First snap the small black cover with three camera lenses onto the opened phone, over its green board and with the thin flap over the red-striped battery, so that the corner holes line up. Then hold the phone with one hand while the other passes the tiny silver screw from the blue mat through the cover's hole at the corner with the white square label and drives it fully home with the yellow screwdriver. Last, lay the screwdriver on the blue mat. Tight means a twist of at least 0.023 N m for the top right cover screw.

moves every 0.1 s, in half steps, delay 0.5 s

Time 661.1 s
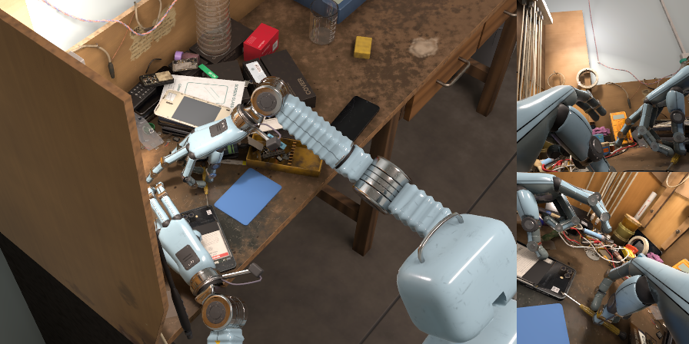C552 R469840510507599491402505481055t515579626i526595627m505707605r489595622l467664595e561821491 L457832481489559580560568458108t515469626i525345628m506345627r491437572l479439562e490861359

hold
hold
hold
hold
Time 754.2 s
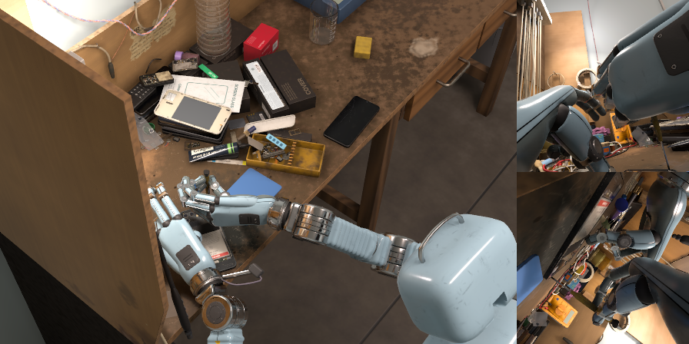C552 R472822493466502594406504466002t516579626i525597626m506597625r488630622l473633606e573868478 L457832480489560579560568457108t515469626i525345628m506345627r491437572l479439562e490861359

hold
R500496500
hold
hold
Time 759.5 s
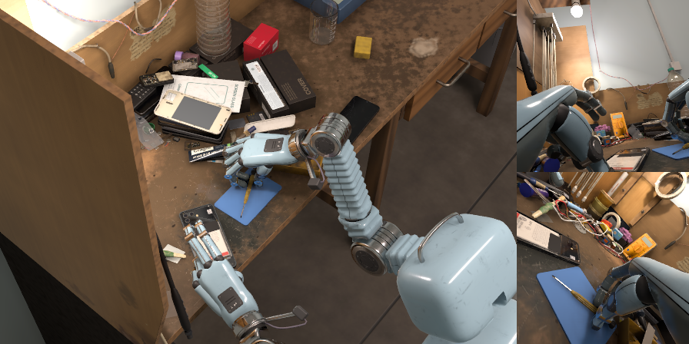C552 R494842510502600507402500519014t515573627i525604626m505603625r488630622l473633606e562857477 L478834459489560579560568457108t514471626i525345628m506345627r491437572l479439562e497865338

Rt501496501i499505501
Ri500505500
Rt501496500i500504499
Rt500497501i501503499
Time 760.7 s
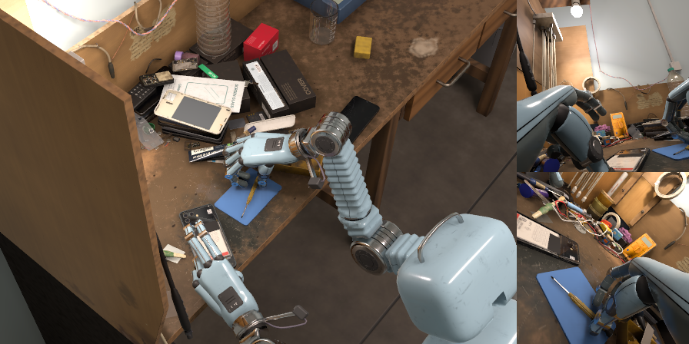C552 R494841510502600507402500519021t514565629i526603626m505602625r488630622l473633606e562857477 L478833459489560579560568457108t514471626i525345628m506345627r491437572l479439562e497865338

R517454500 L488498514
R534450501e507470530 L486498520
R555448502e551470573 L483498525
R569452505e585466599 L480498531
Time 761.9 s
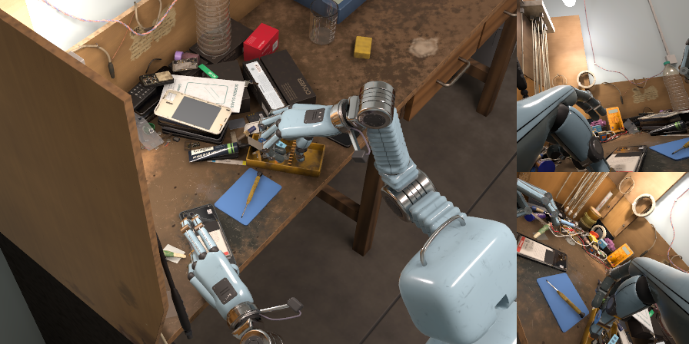C552 R513817509501600509402499520022t514563629i525602627m506602627r488630622l473633606e578840500 L476833462493566575561562451108t515474626i525345628m506345627r491437572l479439562e492859340

R499500496 E520500
R499500499 E547500
R501500501 L500498500 E580500
L500498500 E610500
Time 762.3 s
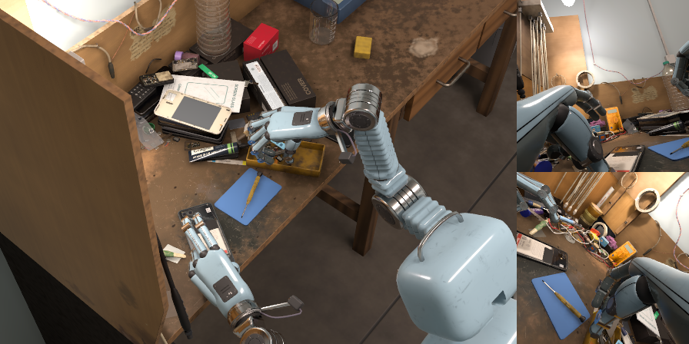C552 R508822510502600508402500520022t514563629i525602627m506602627r488630622l473633606e574843497 L476833462493565576561563452108t514471626i525345628m506345627r491437572l479439562e492859341

R502498503 L501498502 E633500
E645500
E647500
E636500
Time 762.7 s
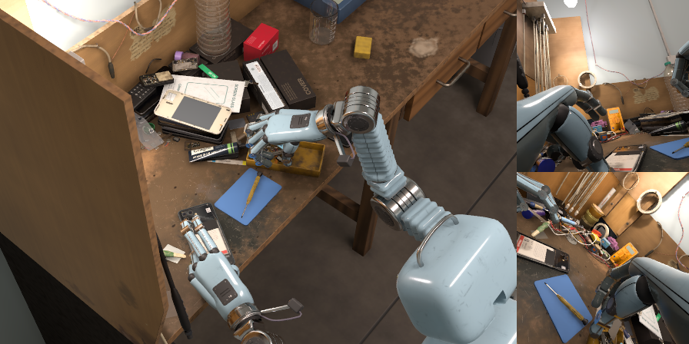C552 R507822509502600508402500519022t514563629i525602627m506602627r488630622l473633606e573843496 L476833462493564576561564453108t514471626i525345628m506345627r491437572l479439562e493860340

E615500
E585500
E551500
hold
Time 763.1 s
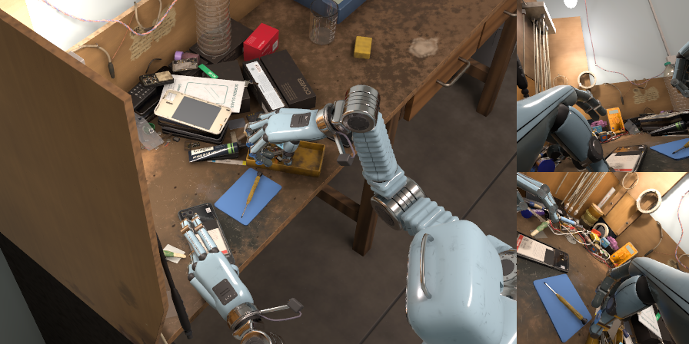C552 R507822509502600508402500520022t514563629i525602627m506602627r488630622l473633606e573843496 L476833462493564576561564453108t514471626i525345628m506345627r491437572l479439562e493860340

hold
hold
hold
hold
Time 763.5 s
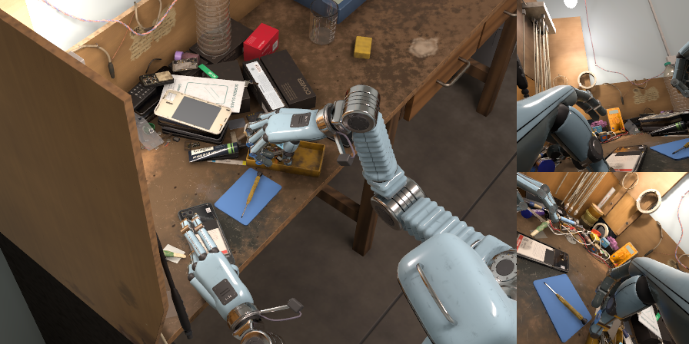C552 R507822509502600508402500520022t514563629i525602627m506602627r488630622l473633606e573843496 L476833462493564576561564453108t514471626i525345628m506345627r491437572l479439562e493860340

hold
E498500
E484500
E459500
E426500
E395500
E371500
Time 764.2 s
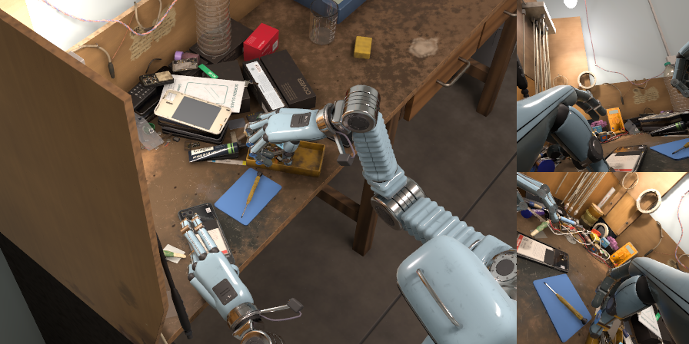C552 R507822509502600508402500520022t514563629i525602627m506602627r488630622l473633606e573843496 L476833462493564576561564453108t514471626i525345628m506345627r491437572l479439562e493860340

E357500
E353500
E361500
E380500
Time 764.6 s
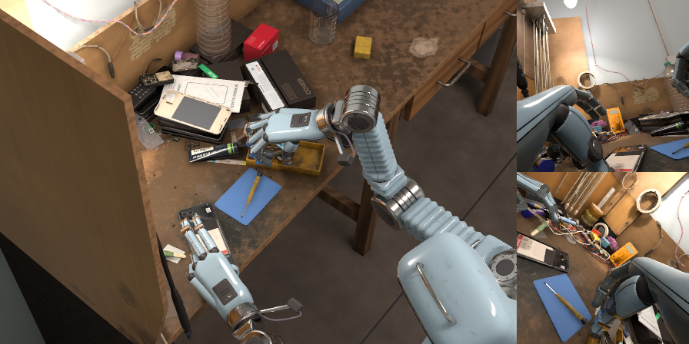C552 R507822509502600508402500520022t514563629i525602627m506602627r488630622l473633606e573843496 L476833462493564576561564453108t514471626i525345628m506345627r491437572l479439562e493860340

E408500
E443500
hold
hold
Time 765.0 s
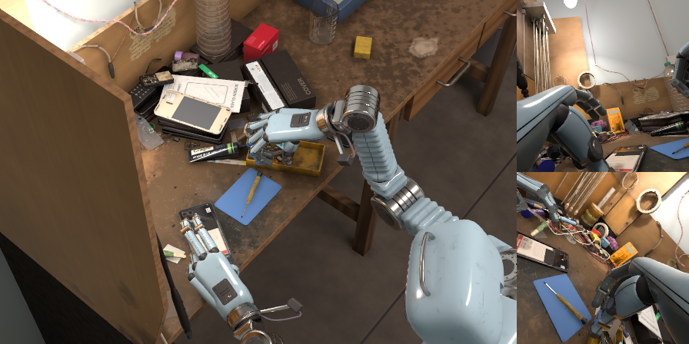C552 R507822509502600508402500520022t514563629i525602627m506602627r488630622l473633606e573843496 L476833462493564576561564453108t514471626i525345628m506345627r491437572l479439562e493860340

hold
hold
hold
hold
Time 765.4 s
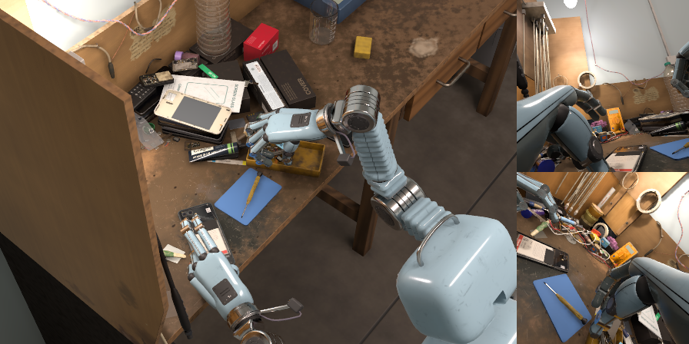C552 R507822509502600508402500520022t514563629i525602627m506602627r488630622l473633606e573843496 L476833462493564576561564453108t514471626i525345628m506345627r491437572l479439562e493860340

L501500501
hold
L499500501
hold
L499498501
L500498503
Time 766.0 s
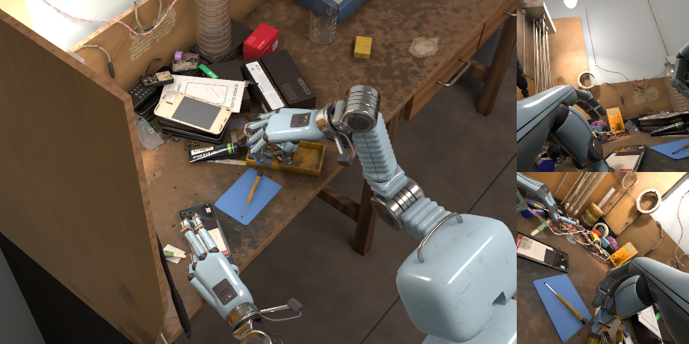C552 R507822509502600508402500520022t514563629i525602627m506602627r488630622l473633606e573843496 L476833462493564576561564453108t514471626i525345628m506345627r491437572l479439562e493860340

L500500503
L499500501
L499498501
hold
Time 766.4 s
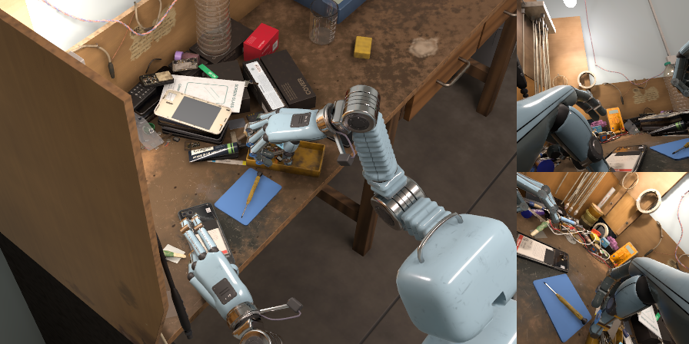C552 R507822509502600508402500520022t514563629i525602627m506602627r488630622l473633606e573843496 L476833462493564576561564452108t514471626i525345628m506345627r491437572l479439562e493860340

L501500501
hold
hold
L500498500
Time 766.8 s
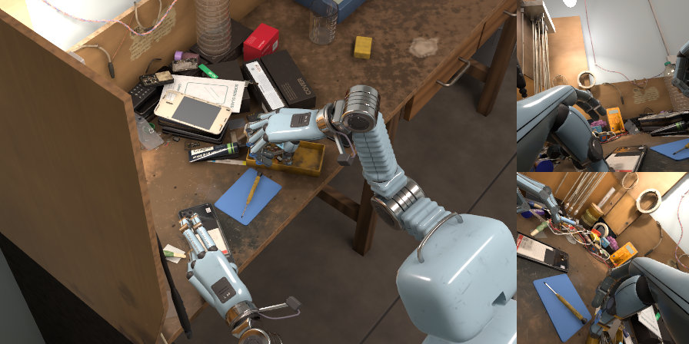C552 R507822509502600508402500520022t514563629i525602627m506602627r488630622l473633606e573843496 L475833463493564576561564453108t514471626i525345628m506345627r491437572l479439562e493860341

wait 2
L500500500
hold
L499500501
hold
L500500503
L500498503
L499498504
hold
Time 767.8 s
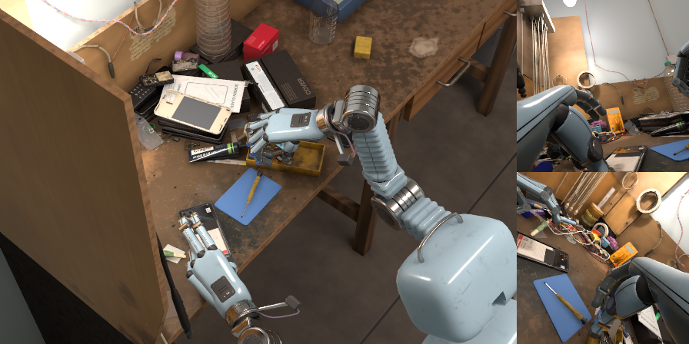C552 R507822509502600508402500520022t514563629i525602627m506602627r488630622l473633606e573843496 L475833463493564576561564452108t514471626i525345628m506345627r491437572l479439562e493860341

L499500501
L499500501
L499500501
L499498501
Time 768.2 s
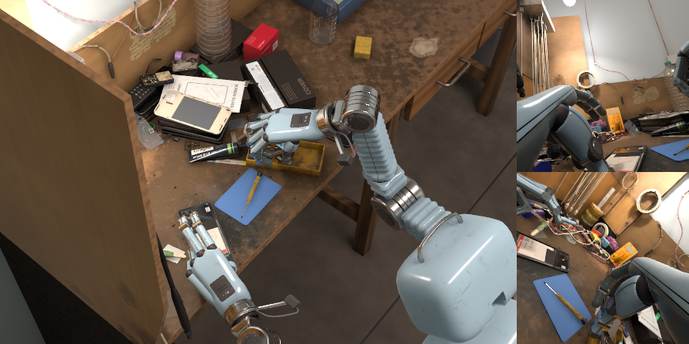C552 R507822509502600508402500520022t514563629i525602627m506602627r488630622l473633606e573843496 L475833464493564576561564452108t514471626i525345628m506345627r491437572l479439562e493860342

hold
hold
hold
L500500503
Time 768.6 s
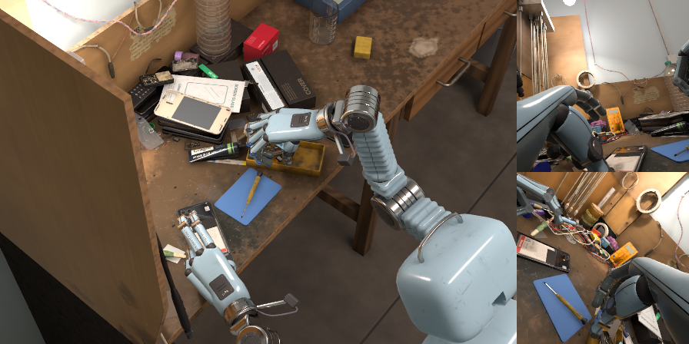C552 R507822509502600508402500520022t514563629i525602627m506602627r488630622l473633606e573843496 L475833464493564576561564452108t514471626i525345628m506345627r491437572l479439562e492860342

L497500506
L494500508
L494500511
L493500513
L493498513
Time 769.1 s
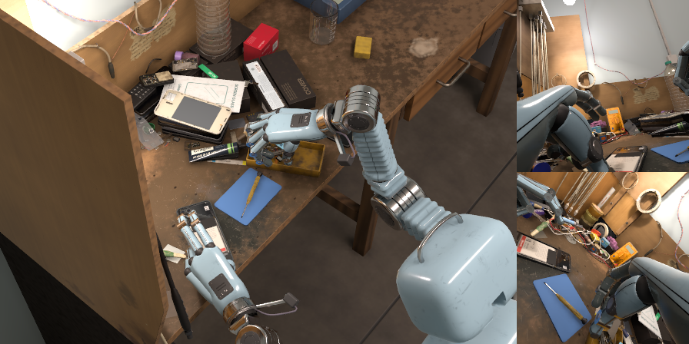C552 R507822509502600508402500520022t514563629i525602627m506602627r488630622l473633606e573843496 L474833464493564576561564452108t514471626i525345628m506345627r491437572l479439562e492860343

L491498514
L490500513
L493500513
L493498513
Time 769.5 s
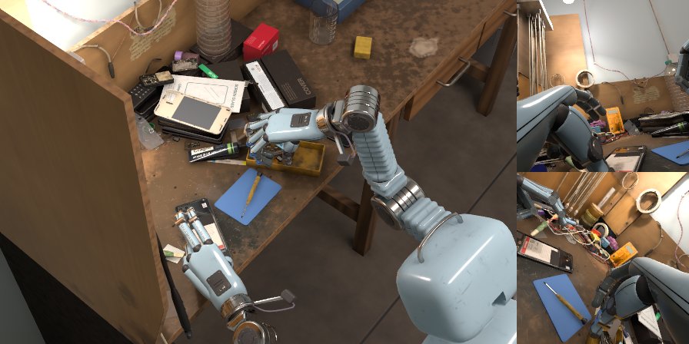C552 R507822509502600508402500520022t514563629i525602627m506602627r488630622l473633606e573843496 L473833467493564576561564452108t514471626i525345628m506345627r491437572l479439562e492860345

L491498514
L490500513
L491500511
L494500511
